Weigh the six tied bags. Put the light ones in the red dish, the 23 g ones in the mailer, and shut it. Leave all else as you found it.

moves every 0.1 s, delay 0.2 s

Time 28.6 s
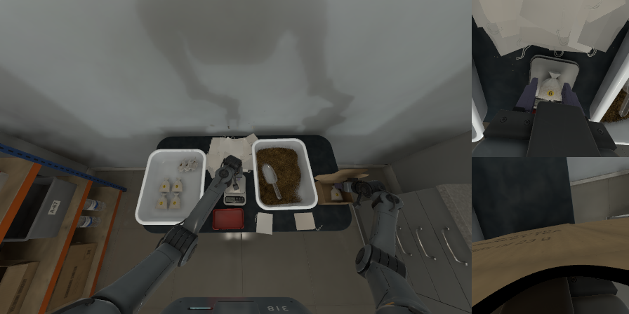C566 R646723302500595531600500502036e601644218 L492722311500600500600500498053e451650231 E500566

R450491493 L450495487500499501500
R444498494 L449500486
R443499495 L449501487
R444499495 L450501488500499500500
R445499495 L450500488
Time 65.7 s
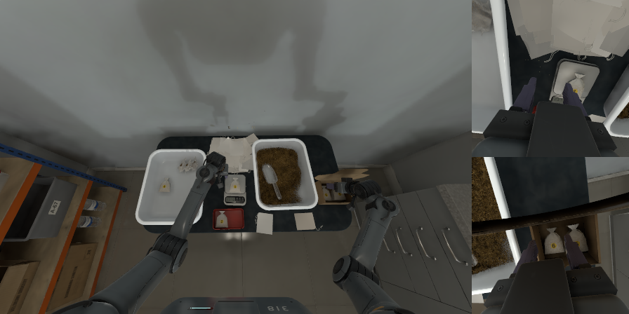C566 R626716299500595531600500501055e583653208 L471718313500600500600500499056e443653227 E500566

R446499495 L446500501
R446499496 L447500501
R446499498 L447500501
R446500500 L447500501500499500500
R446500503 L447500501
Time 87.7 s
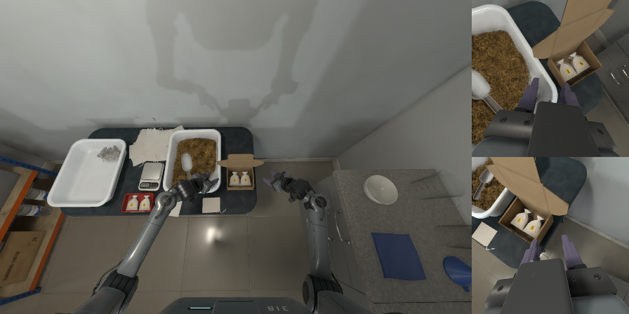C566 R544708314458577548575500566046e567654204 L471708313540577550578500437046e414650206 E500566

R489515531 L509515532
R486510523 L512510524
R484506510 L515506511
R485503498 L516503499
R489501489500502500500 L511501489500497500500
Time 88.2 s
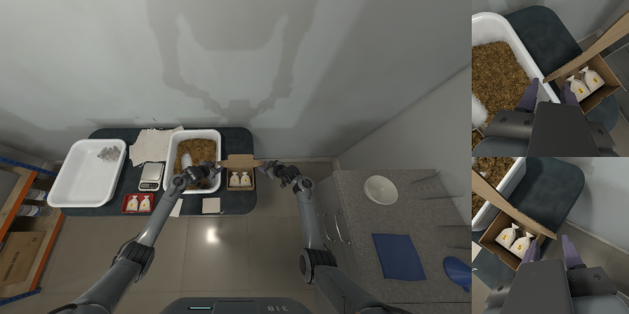C566 R538717333458577548575500566046e566652223 L477717332541576550577499437046e424650226 E500566

R492501486500504500500 L508500485500496500500
R495501487500506500500 L505501488500494500500
R495500492500507500467e488502482 L505500493500492500467
R495499495500508500500 L505499495501492500500
R495500495500508500500 L504500495501492500500
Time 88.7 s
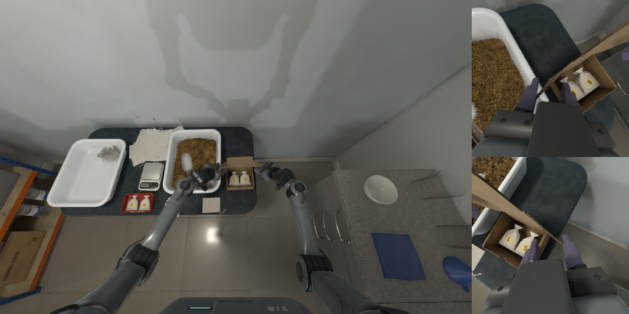C566 R536716328462577552581500559046e563652215 L483716328539577551580500440046e425650223 E500566

R496500495500508500500 L504500495500491500500
R496500496501509500500 L504500496500491500500
R496500497501509500500 L504500496500492500500
R496499497500508500500 L503500496500492500500
R497499497500508500500 L502500497500491500500
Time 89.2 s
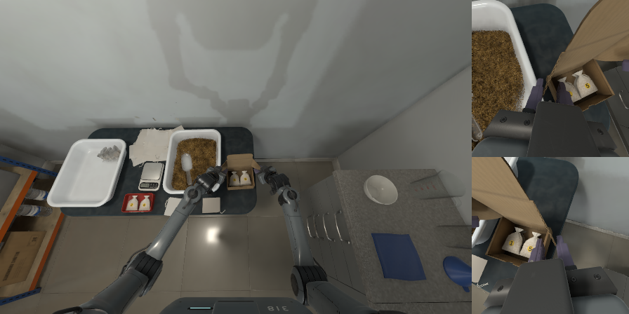C566 R532718326470576557589500546014e558654207 L483718325528577558590500457015e429653215 E500566

R497499497500509500500 L503500497500491500500
R498500497500509500500 L504500497500492500500
R497500497500508500500 L503500498500492500500
R497500498500508500500 L503500498500491500500
R497500498500509500500 L503499498500491500500
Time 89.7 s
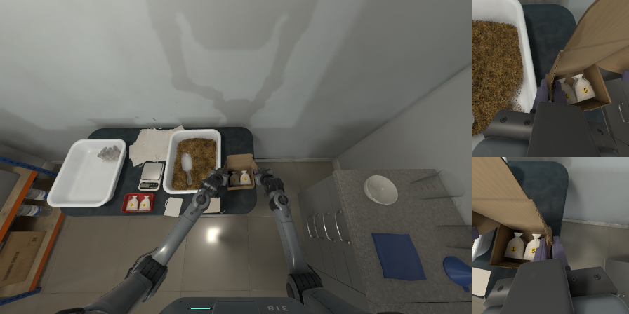C566 R532716324481577561596500529014e553652202 L487716324520577561595500470014e433652214 E500566

R497500498500509500500 L504500498500491500500
R496500498500508500500 L503500498500492501500
R496500498500508500500 L504500498500492501500
R496500498500509499500 L504500499501491500500
R495500498500509499500 L505500499500491500500
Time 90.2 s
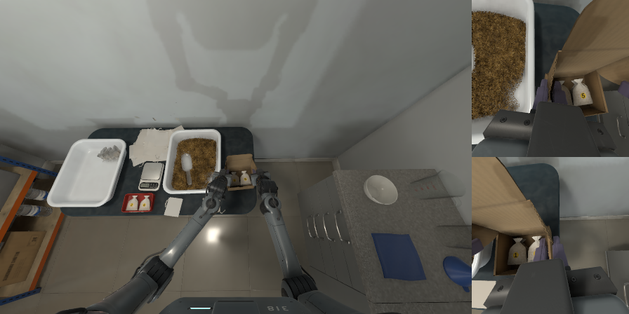C566 R529717323490577563599501516014e549653202 L487718323508577563599500488014e439654213 E500566

R493500499500508500500e495499503 L506499499500492500500
R495500500500507500500e500500504 L506500499500493500500
R497500499500506500500e500501504 L506500499500494500500
R497500499500504500500 L503500499500496501500
hold
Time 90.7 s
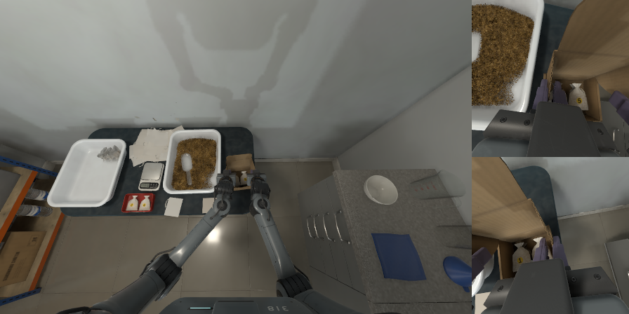C566 R526717323500577564600500500014e546653203 L490718322499577564600500503014e445654215 E500566

L500500500500500500500
R500500501500500500486 L500500500500500500486
hold
R500500500
hold
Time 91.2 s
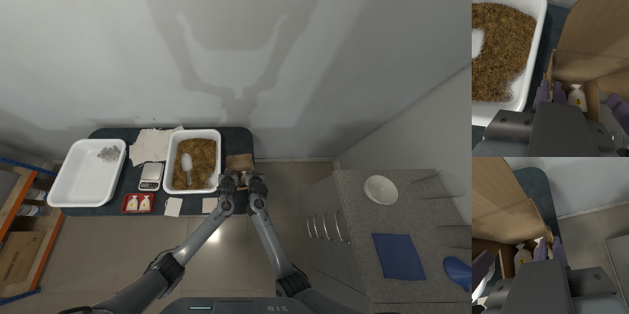C566 R525717322501577564600500498014e546652204 L490717322496577564600500505014e446653215 E500566

hold
hold
hold
R500502499503500500500 L500501499503500500500
R500503497506500500500 L500503498506500500500
R501506494510500500500 L500505495510500500500
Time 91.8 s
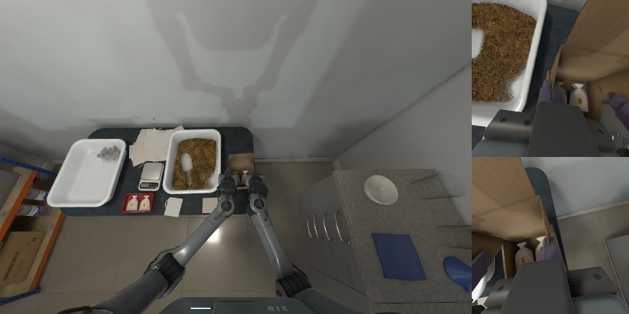C566 R527716322503576565600500496001e546651202 L492716322498576565600500503005e446652216 E500566

R500507493514500500500 L500507493514500500500
R500508492516500500500 L500509492516500500500
R500509493517500500500 L500510492517500500500
R500510494518500500500 L500510493518500500500
R500510494518500499500 L500510493518500500500
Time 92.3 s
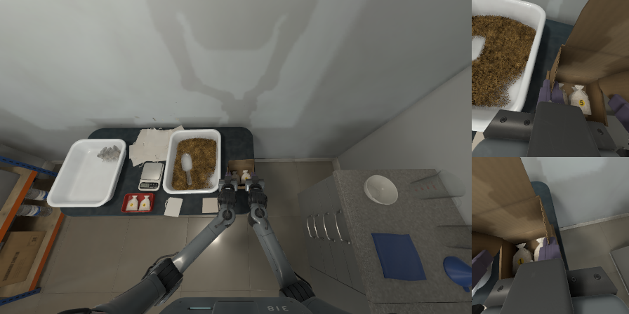C566 R525720320501561579600501498001e549653197 L490720319496561579600499505005e445654210 E500566

R500509495516500499500 L500510495517500500500
R500508497515500500500 L500510496515500500500
R500507498512500500500 L500507497512499500500
R500504499507500500500 L501505498508500501500
R501502499503500500500
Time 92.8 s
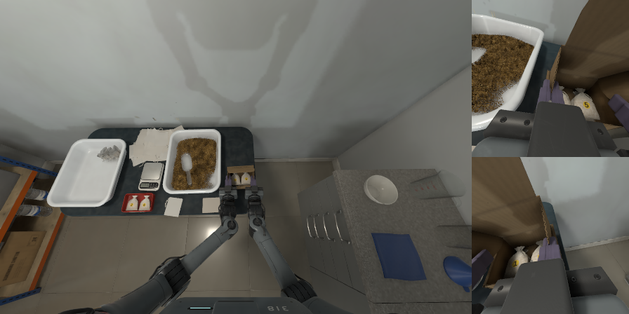C566 R525726317501533595600502499001e550653198 L490726316497533594600498504005e453653211 E500566

L500501499
hold
hold
hold
R500500500500500500515
hold
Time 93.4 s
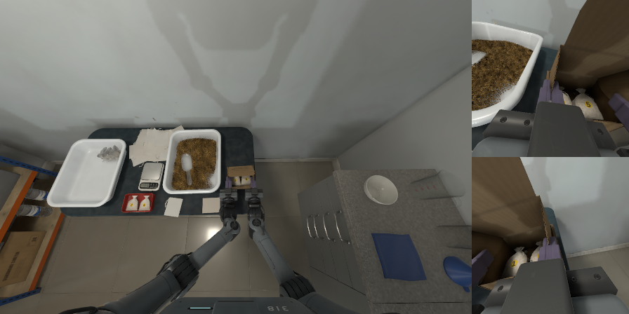C566 R526727316500526597600502499001e549653201 L490727316497526597600498504005e458652214 E500566

hold
hold
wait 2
R500500498
R499498491
R500495482
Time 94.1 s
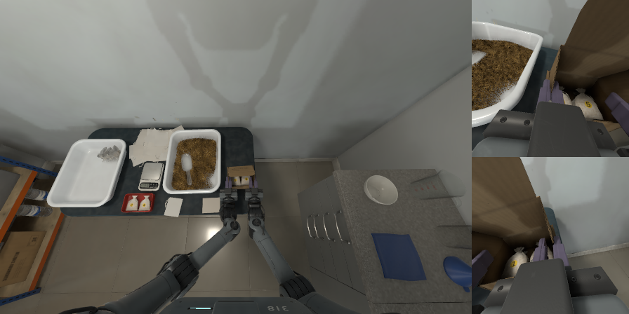C566 R527725316502526597600502497016e548651199 L492725316498526597600498502005e457650215 E500566

R501490472500499498500
R503486469499498496500
R505486480497496492500
R507486496495494487500
R509485506495492485500 L500500501
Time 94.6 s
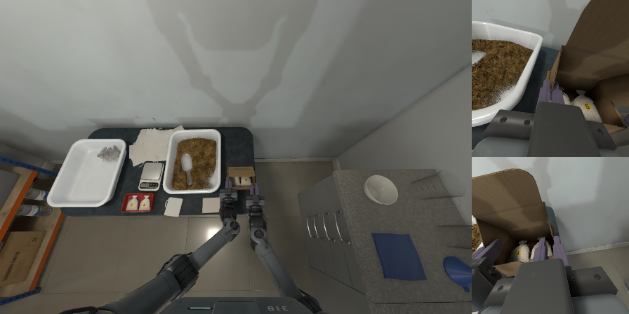C566 R527722304499528596600498501016e552652188 L490727316497526597600498504005e458652214 E500566

R510485508495492485500
R511485508494492485500
R510485508494492485500
R510485507494492485500
R509485507494492485538
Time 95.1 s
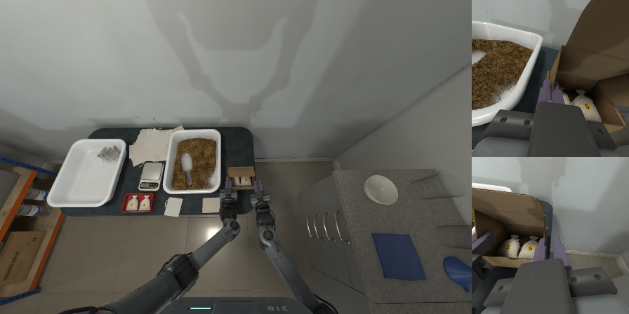C566 R532714307495539592594471517016e564651184 L490727316497526597600498504005e458652214 E500566

R507485508494492484500
R505485509494492484500
R503484511494491486500
R502483512493490487500
R500483512493490486500
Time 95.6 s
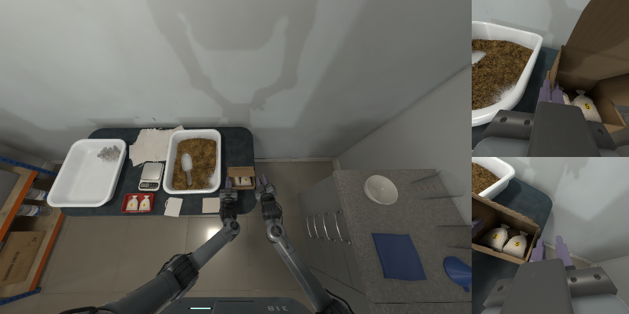C566 R536705312494552585576447538038e575651187 L490727316497526597600498504005e458652214 E500566

R497483512493490486500
R495484512493490487500
R495484512493490487500
R493486511492490487500
R489488509492490487500
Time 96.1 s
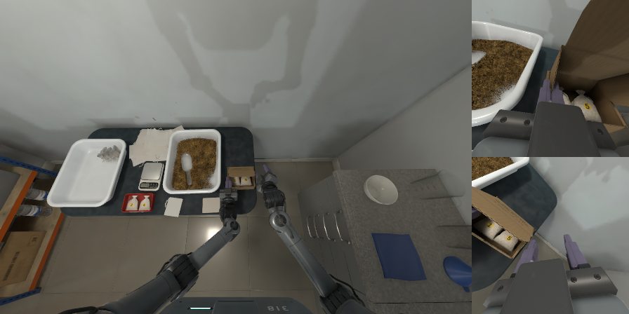C566 R534696319493564576551436558054e580652198 L490727316497526597600498504005e458652214 E500566

R483491507493489487500
R477493505494488488500
R471495502495488489500
R466498500495487489500
R466500499494487489500
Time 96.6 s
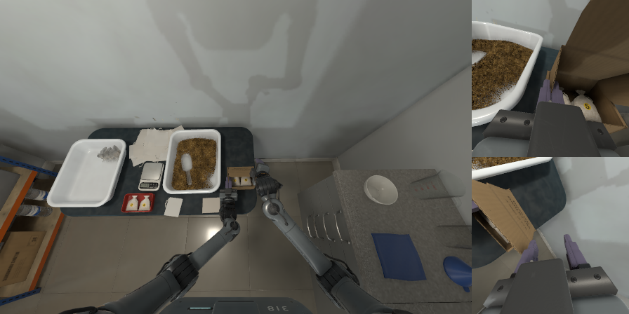C566 R523691322494574567520436574054e579652214 L490727316497526596600498504005e458652214 E500566

R469500499495489490500
R476500499496492492500
R484500499497494494500
R493500499
R498500500
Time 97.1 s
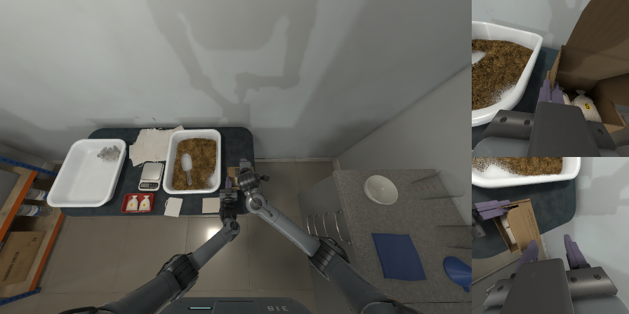C566 R509691321496580560496440580054e576651227 L490727316497526596600498504005e458652214 E500566

hold
hold
R501501494499502500500
R501503487499503501500
R501506485
R501510485500501500500
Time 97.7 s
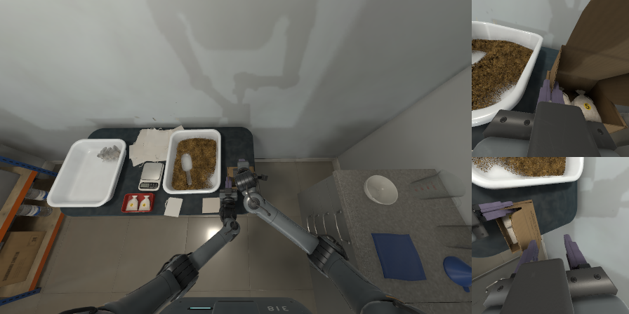C566 R508691319497581558496442581054e576650228 L490727316497526597600498504005e458652214 E500566

R500512487
R500513489498500500500
R500514492496500500500
R500514495495500500500
R500514497494500499500
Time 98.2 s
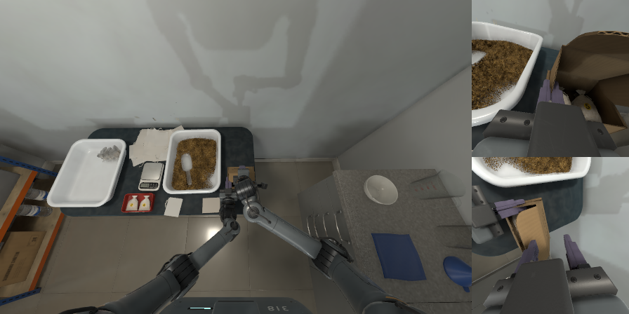C566 R510695312499582557499443582053e577649223 L492726316499526597600498502005e457650215 E500566

R500514498493500499500
R500514499493500500500
R500514499494500500500
R500514501494500500500
R500513503494500500500
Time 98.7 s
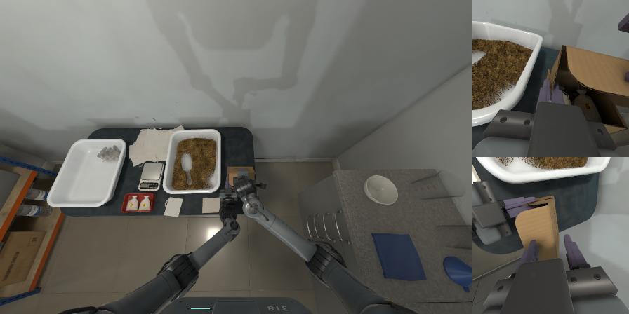C566 R510702311499587548499452587053e572651221 L492726316499526597600498502005e457650215 E500566

R500512504494500500500
R500512504494500500500
R500511504494500500500
R499509504495500500500 L500499500501499500511
R499505503
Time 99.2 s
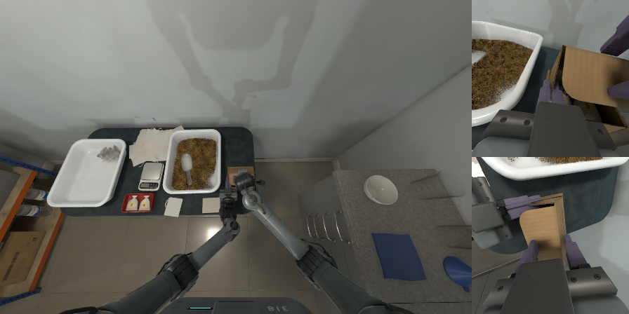C566 R510710313499593537499463593054e563651221 L492726316499526596600498502005e457650215 E500566

L500499500500500499500
L500500500
hold
hold
L500500499
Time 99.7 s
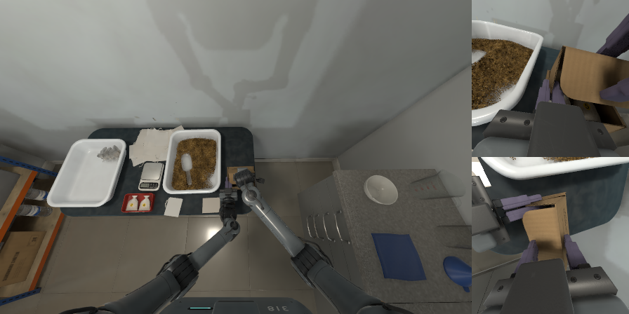C566 R510712314499594534499466594054e561651221 L492726316498526596600498502016e457650215 E500566

L500498493
L500496484
L500494472
L499490466500500501540
L491487469496501503540
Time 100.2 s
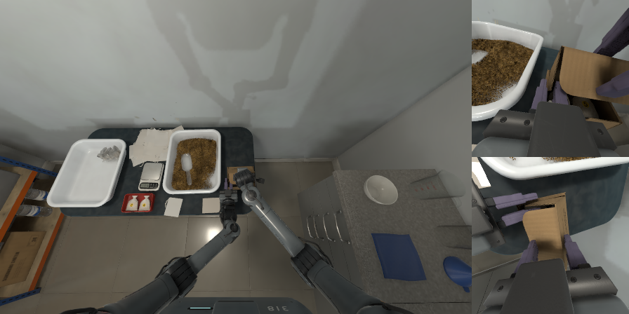C566 R510712314499594534499466594054e561651221 L492724311498526597600498502016e454652208 E500566

L483486477492503506540e454502475
L475484484489504508540
L473483488488504508534
L474483489488504508500
L476485491490504507500
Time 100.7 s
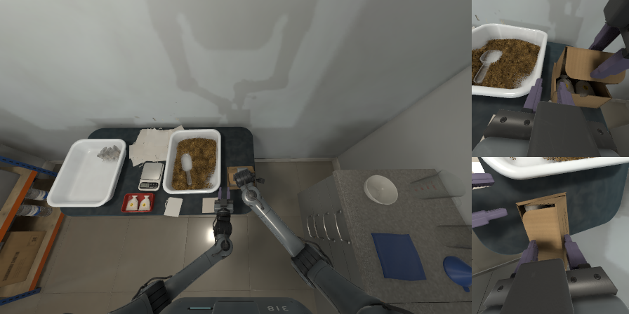C566 R510712314499594534499466594054e561651221 L483717298499539592600507498047e430652195 E500566

L482489494492502505500
L488493496495501504500
L495496498498501502500
L498499500
hold
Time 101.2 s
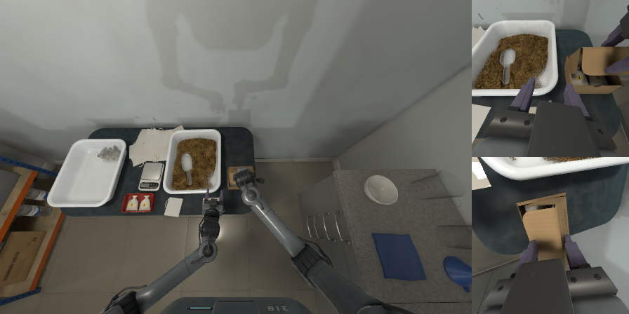C566 R509713314498594534497466594054e561652223 L472712293497552585598517493060e420650190 E500566

hold
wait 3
L499500500
hold
hold
hold
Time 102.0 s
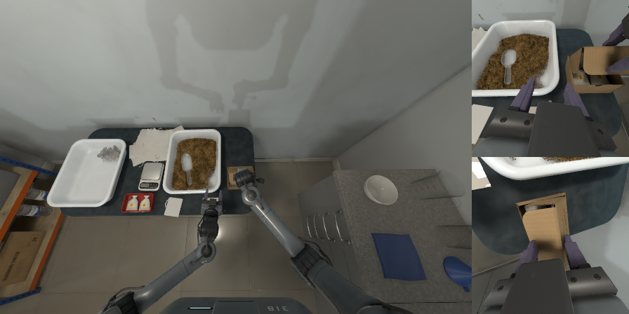C566 R509713314498594534497466594054e561652223 L472712293497552585598517493060e419650190 E500566

R501504502
R501507504
R501509504
R501510503
R500511502
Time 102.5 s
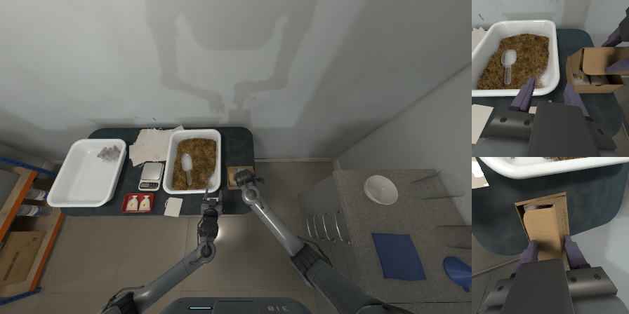C566 R509716315498594534497466594054e560652223 L472712293497552585598517493060e419650190 E500566

R500510502
R500510502
R500511501500500500497
R500510499
R500510497500500500509
